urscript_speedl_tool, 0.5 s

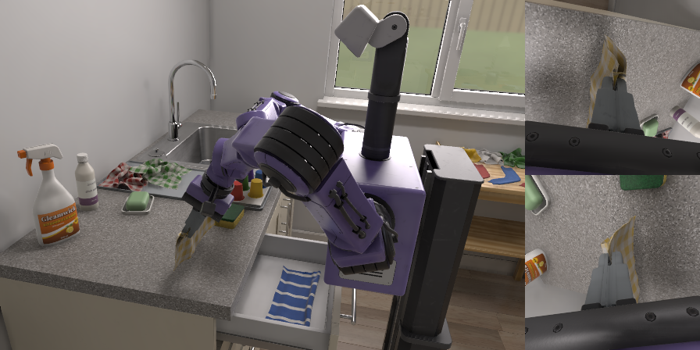R -102 494 990, -45 89 11, 86 46 -20, 2. L -143 504 813, -45 88 10, -86 -47 20, 3. Base. Camera 1555, 2 41 91, 100 -4 0

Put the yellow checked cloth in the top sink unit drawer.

speedl(in_tool([0.000, 0.000, 0.000, 0.00, 0.00, 0.00]), a=5) # right
rq_move(240) # right
speedl(in_tool([0.000, 0.000, 0.000, 0.00, 0.00, 0.00]), a=5) # left
rq_move(255) # left
set_base([-0.239, 0.000, 0.000])
